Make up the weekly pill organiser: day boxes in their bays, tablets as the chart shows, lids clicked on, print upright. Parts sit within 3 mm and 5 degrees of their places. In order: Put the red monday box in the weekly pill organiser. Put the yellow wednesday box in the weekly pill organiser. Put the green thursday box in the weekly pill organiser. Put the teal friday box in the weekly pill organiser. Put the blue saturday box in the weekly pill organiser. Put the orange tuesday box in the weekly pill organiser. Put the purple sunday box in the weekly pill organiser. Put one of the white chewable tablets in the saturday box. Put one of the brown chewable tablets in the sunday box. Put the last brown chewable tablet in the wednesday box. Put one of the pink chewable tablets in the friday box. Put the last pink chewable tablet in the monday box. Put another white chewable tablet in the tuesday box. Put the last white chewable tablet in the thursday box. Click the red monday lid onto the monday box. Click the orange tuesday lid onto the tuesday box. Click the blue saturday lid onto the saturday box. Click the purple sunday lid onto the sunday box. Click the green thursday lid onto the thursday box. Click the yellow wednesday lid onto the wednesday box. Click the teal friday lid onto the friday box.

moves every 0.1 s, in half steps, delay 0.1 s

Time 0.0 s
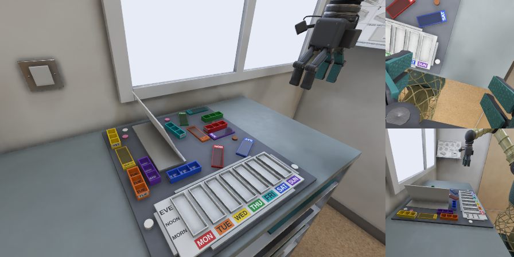C532 R583533369500600500585500552112e693434346

hold
B501500505
B503500519
R496500499 B506500536
B508500550
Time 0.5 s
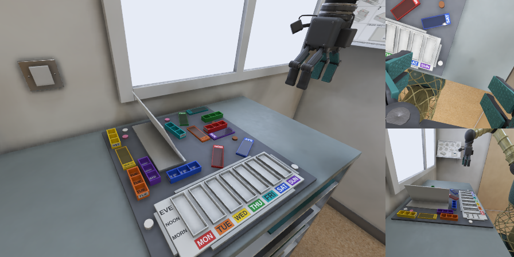C532 R575533367500600500582500557112e685434351

R494502500 B510501560
R496500499 B510501564
B510501561
B509500552
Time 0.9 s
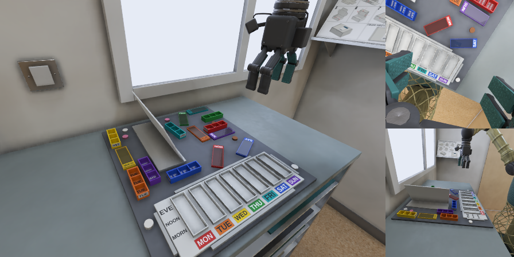C532 R544533358501600500570500571112e656434362

B507500538
B504500522
R504498499
R506498500
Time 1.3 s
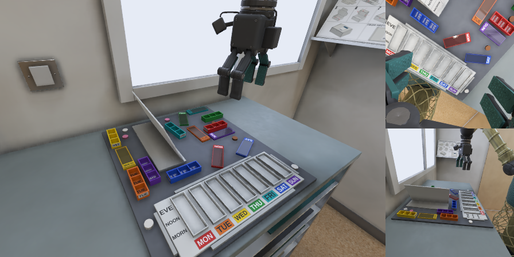C532 R532533353501600500565500576112e644434366

hold
hold
hold
hold
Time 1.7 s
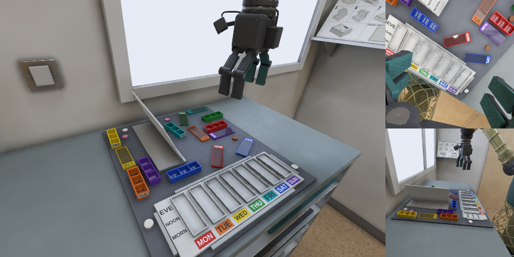C532 R533533353500600500565500576112e644434366

hold
R498510514500502500494
R496524532500506500500
R496540553500508500500
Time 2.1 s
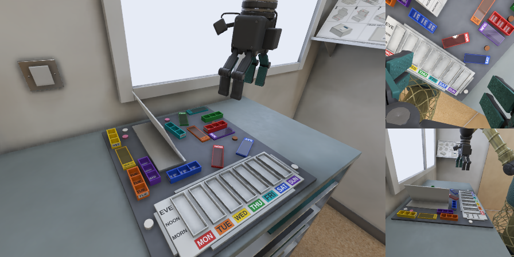C532 R533535356500600500566500575106e644435367

R496552568500510500500
R496558574500512500500e489532530
R493558575502514501500e488536532
R493560575502514501500
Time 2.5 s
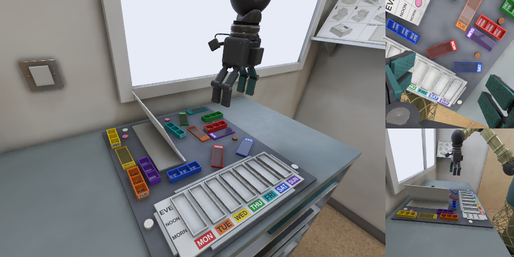C532 R532548372501600500573500569106e641442373

R493562575502512501500
R494562573502510501500
R494564572501512503500e483536528
R495566570501512503500e482540530
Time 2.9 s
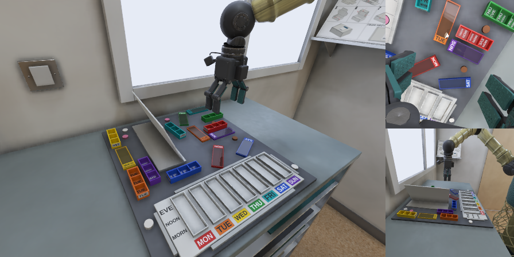C532 R531561388500600500579500562106e637449379

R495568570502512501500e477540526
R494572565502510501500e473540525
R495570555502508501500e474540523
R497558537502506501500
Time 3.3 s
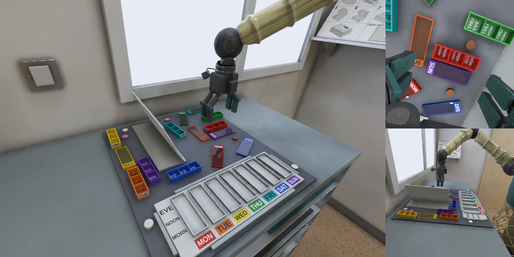C532 R530577402500600500583500556106e631458385

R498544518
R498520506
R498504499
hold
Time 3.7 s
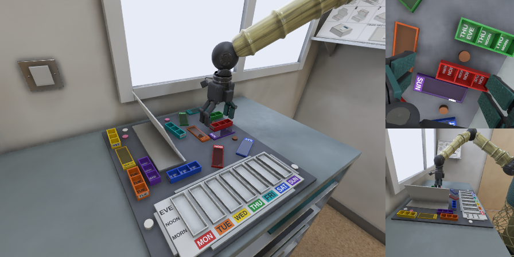C532 R530583405500600500584500554106e629461386

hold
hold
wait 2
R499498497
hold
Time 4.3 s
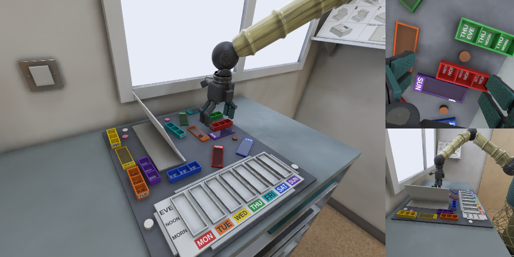C532 R530583405500600500584500555106e629461386

hold
hold
R513496506500502500500
R523494513
R528498517
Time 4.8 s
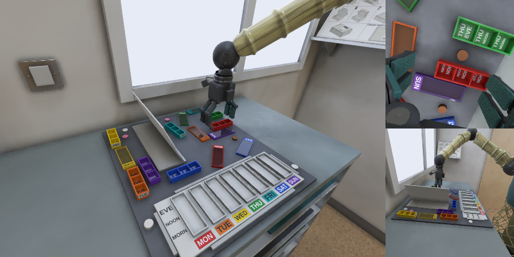C532 R532582406500600500584500554106e631460386

R526506517
R516506509498502499500
Re509506505
R498498499500500500500
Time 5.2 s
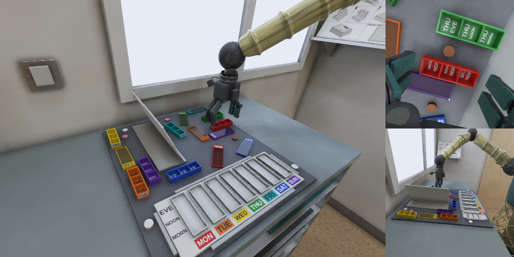C532 R536583409500600499585500553106e635461387

hold
R501502498
R501512498
R500520500
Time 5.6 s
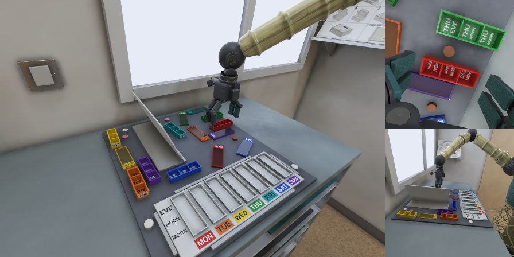C532 R536584409500600500585500553106e634462387

R497522501
R498520499
hold
R501502498
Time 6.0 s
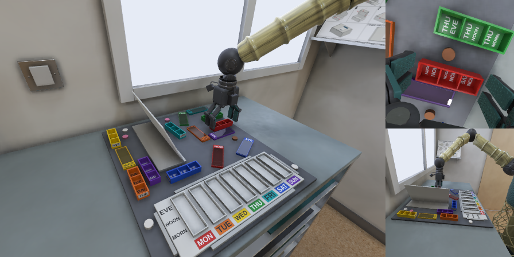C532 R536588409500600500585500553106e632463388

hold
hold
R498500499500498500481
hold
hold
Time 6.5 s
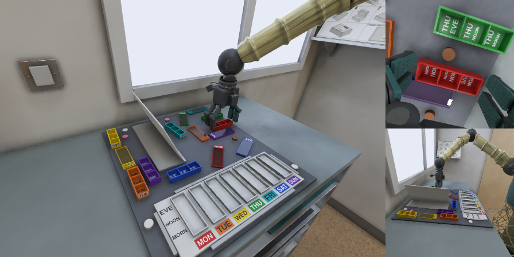C532 R535588409500600500584500554103e632463388

hold
R501500498
hold
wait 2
R497482491500496500500e509496499
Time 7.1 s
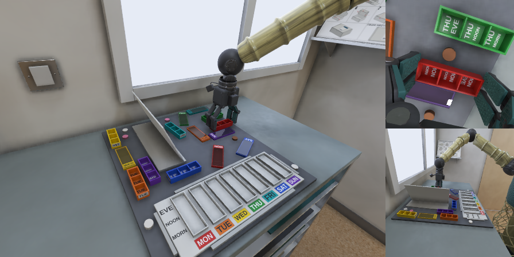C532 R536588409500600500584500554095e632463388

R493464477500490500500e511486493
R482462444502476501500e500480487
R471470413500462500500e485480487
R465478399501454498500e475482486
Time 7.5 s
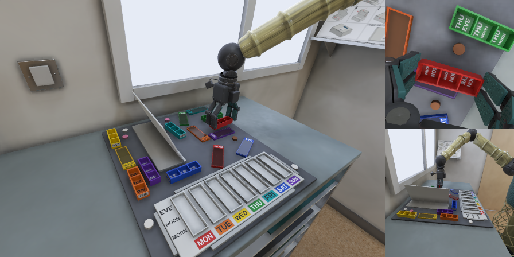C532 R533582400500600500576500565095e632460386

R466484395500452500500e471486487
R468490396498452499500e468490488
R466490395498452499500e462492488
R466494395498452499500e458492487
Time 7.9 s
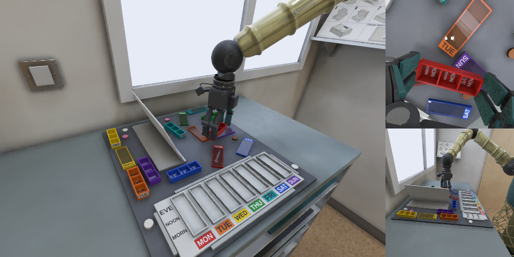C532 R525579378500600501548499588095e625457382

R464494394499452502500e454494486
R464496393499452502500e450496484
R466498395498454499500e447498483
R466500395498452499500e443500482
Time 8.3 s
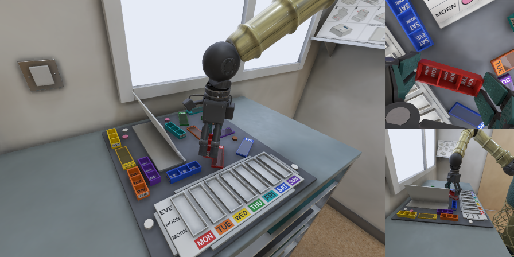C532 R517578355500600501513499599095e613455379

R465498397498452499500e441502482
R468500396500454500500e438504478
R466502395499452502500e434506475
R465504397497452501500e433508473
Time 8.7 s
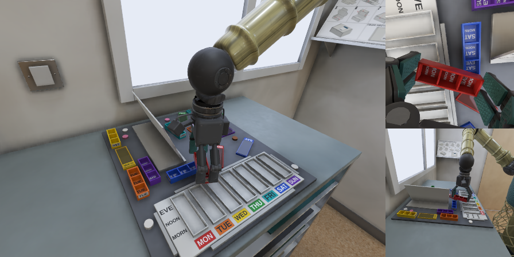C532 R510578332500600501477499597095e599455373

R468508402498456499500e433512473
R476514428500468500500e446514479
R485518453499478502500
R492510479497490501500
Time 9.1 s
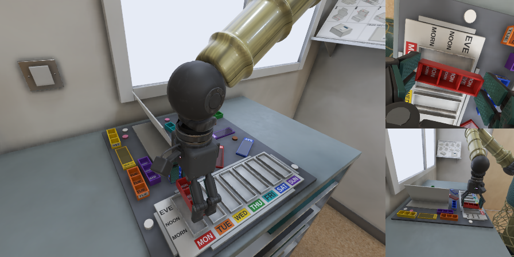C532 R503580314500600501450499586095e587457368

hold
R500500500
hold
hold
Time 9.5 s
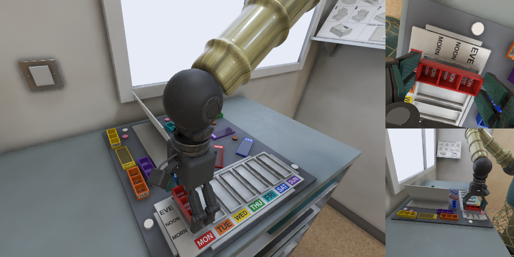C532 R503581312500600500448500585095e586458368

hold
hold
R502500501
hold
R500500500
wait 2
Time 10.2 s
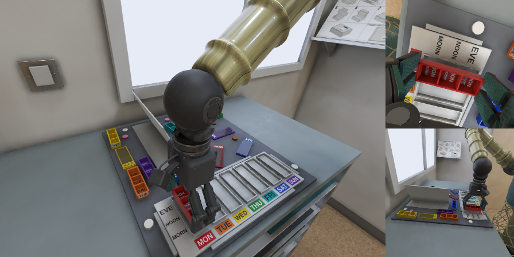C532 R503581313500600500448500585095e586458368

R500512500
R499524502500498500500
R499524502
R498516499
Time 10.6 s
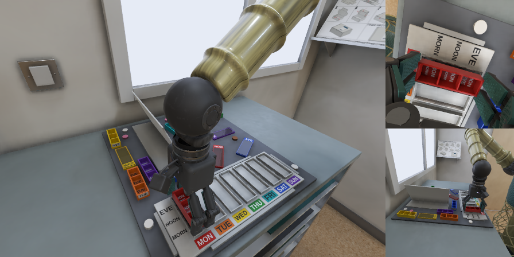C532 R503585313500600500447500585095e584460368

R501508498
hold
R500500500
hold
R500500500502500501510
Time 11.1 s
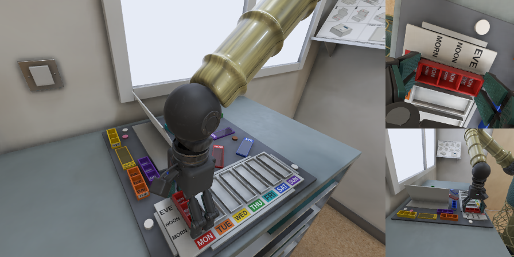C532 R503586313500600500447500585095e584460368

hold
R500500500500500500500
hold
hold
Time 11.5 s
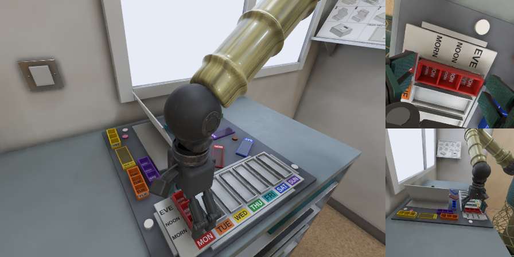C532 R503586313500600500447500585106e584460368

hold
R490486505
R477472514e507500504
R453472529500502500500e498510506
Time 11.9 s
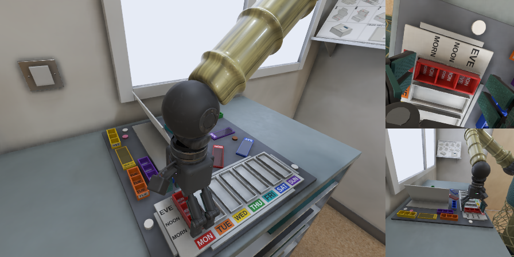C532 R500583314500600500447500585106e584460368

R431482546e486522506
R419488557e476526503
R420492561503502499500e472528502
R423492564e469530499
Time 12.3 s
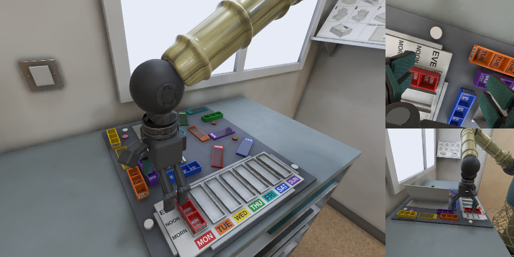C532 R485580326501600500448500586106e580465369

R425496567503502499500e467534498
R424498568503502499500e466534496
R428500570503502499500e464534493
R429498572503502499500e464536493
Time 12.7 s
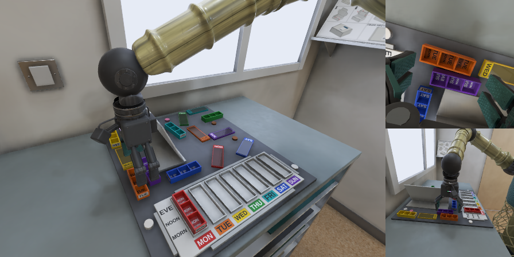C532 R469579342503600501450501586106e573473369

R431498573e464538493
R434502576503502499500e463540491
R436504578e460542487
R438504579504502499500e459546485
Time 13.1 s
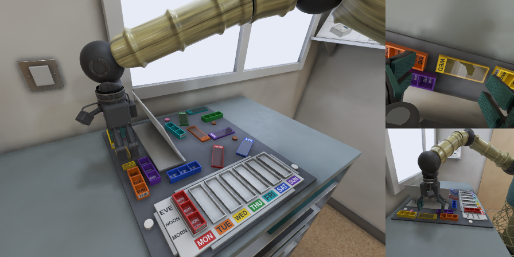C532 R454579358505600501451501587106e564482367

R440506580e457548482
R441508580e455554482
R446510579e454556479
R458514562502502501500e462552480
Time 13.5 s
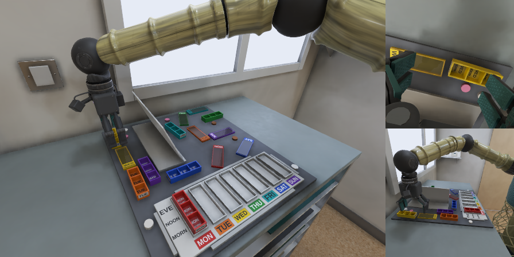C532 R442581376506600502451501587106e554494363

R472514542
R487508521
R496502505
hold
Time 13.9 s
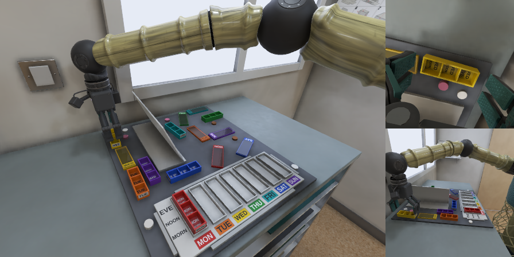C532 R438582382505600502452501588106e551500361

hold
hold
hold
R500512500
R500524500
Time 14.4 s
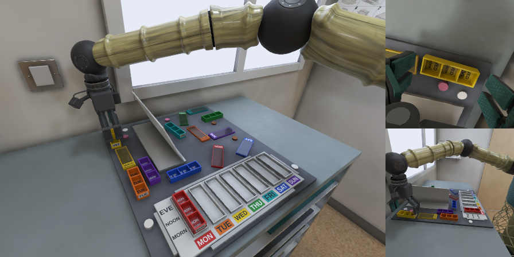C532 R438583382505600503452500588106e551500361

R500528500
R500520500
R500510500
hold
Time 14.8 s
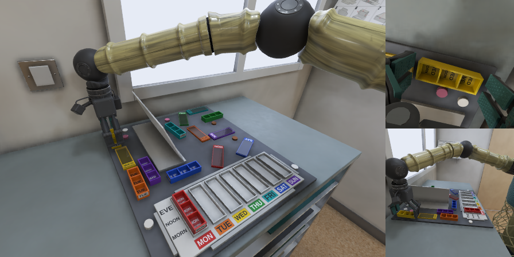C532 R438588382505600503452500588106e550502361

hold
hold
R501498498502500501481
hold
R500498500500500500500
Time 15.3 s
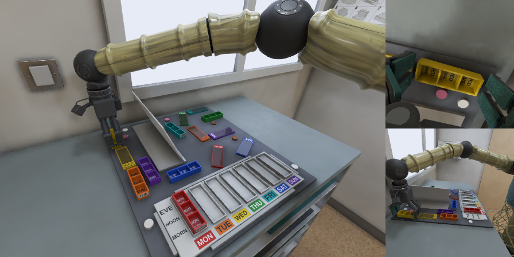C532 R438588382505600503452499588103e550502361

R500500500
hold
hold
hold
hold
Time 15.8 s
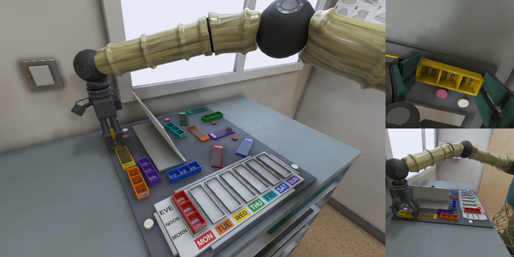C532 R438588382505600503452499588095e550502361

R501478498
R502452494
R508424482
R517410466e524440503
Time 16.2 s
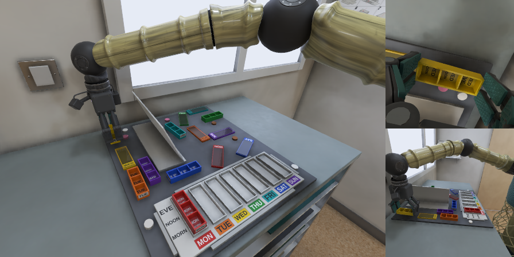C532 R439579380505600503452500588095e552496361

R526410450e536430507
R537420436498498499500e539428508
R544432426e544428507
R550442419e544432505
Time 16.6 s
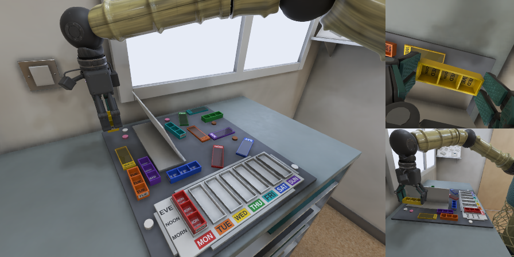C532 R446561367504600504451499587095e561480362

R559452418499498497500e546436506
R565462420e548442507
R572472424e552446508
R578478426e554448508
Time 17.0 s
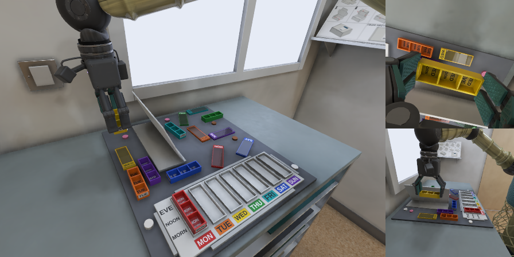C532 R460553349505600504450499587095e572466363

R585484430499498497500e557454512
R591492436e559458512
R594500446e562464515
R598508453498498499500e564470518
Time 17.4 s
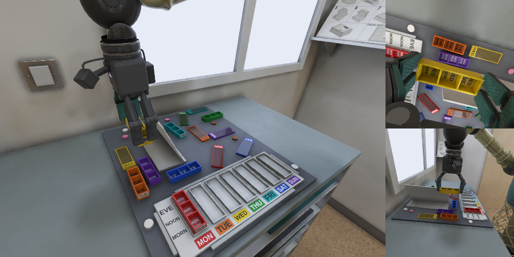C532 R479551336505600504450499586095e585456366

R601516458e565476520
R602524467499498497500e560482521
R602532475e560488523
R602542484e557496524
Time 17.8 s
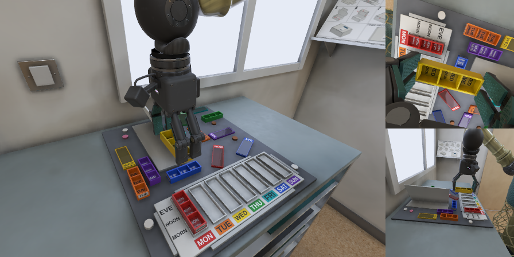C532 R501556328504600504448499585095e599451370

R598552489e550504526
R588564494499498497500
R572578497
R554586500e504526520
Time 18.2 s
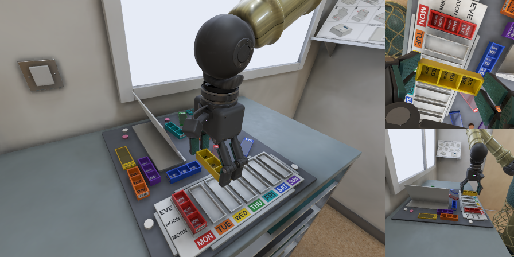C532 R520570326505600504447500585095e607452375

R532574499500500500500e491528516
R513554500e482522509
R503528499
hold
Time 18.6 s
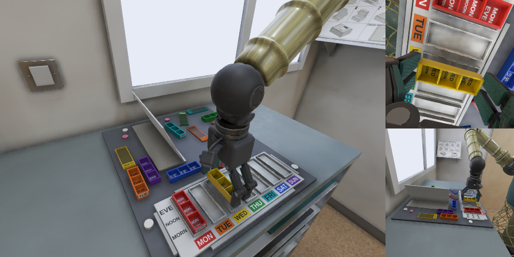C532 R524582326505600503447500585095e605457377

hold
hold
R500508500
R500518500
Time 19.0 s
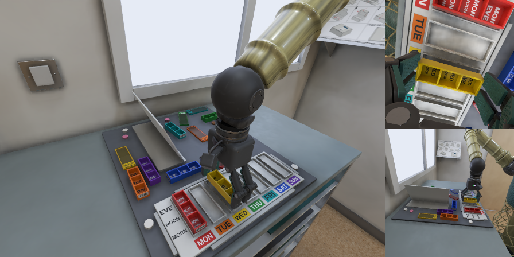C532 R524583326505600503447500585095e604457377

R500520500
R500516500
hold
hold
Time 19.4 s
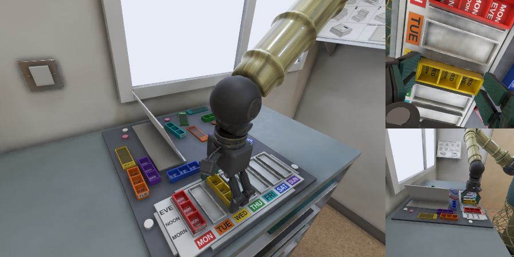C532 R524586326505600504447499585095e603458377

hold
R500500500500500500511
hold
hold
hold
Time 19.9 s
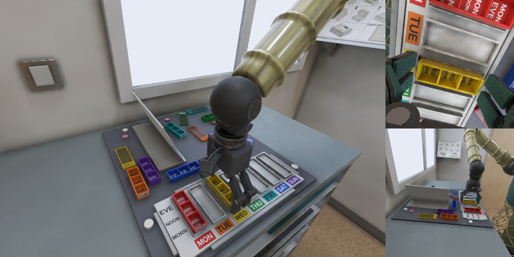C532 R524586326505600504447500585107e603458377

hold
hold
R500486508500496500500
R501472523500488500500
R502472555500474500500e550512526
